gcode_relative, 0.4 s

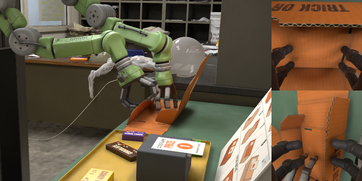R 599 -79 60, 53 0 -85, -85 -1 -53, 49, tips 18 -32 131, 18 33 130, -18 33 131, -18 -31 131. L 652 45 21, 17 -1 -99, 0 100 -1, 93, tips 19 54 147, 18 -54 147, -18 -54 146, -18 54 147. Base. Camera 935 -1198 369, -31 93 -22, 95 32 3

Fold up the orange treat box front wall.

T1 G91 G1 X18.7 Y0.6 Z-9.3 A0.0 B0.0 C0.0 S43.5
T2 G91 G1 X0.3 Y-0.1 Z-0.3 A0.0 B0.0 C0.0 S89.3
T2 M100 (index) 0.0 0.4 -1.0
